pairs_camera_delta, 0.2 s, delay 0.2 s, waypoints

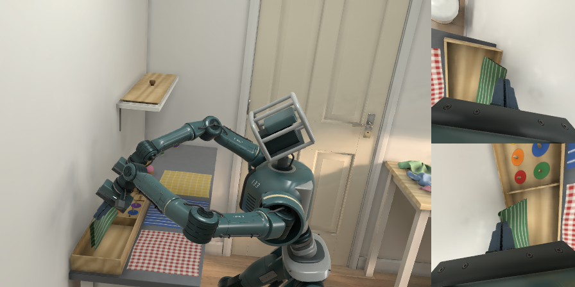R -383 172 1612, -64 70 31, 76 61 20, 2. L -391 240 1434, -65 70 30, -76 -61 -20, 2. Base. Camera 1752, 9 -93 -36

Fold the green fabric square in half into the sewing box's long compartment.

R: position x=-36 y=+7 z=+5 rotation rx=+0.0 ry=-0.1 rz=+0.6 grip=-2 | L: position x=-35 y=+6 z=+5 rotation rx=+0.0 ry=-0.7 rz=+1.9 grip=+3 | base forward=+0 left=+0 turn_left=+0.0
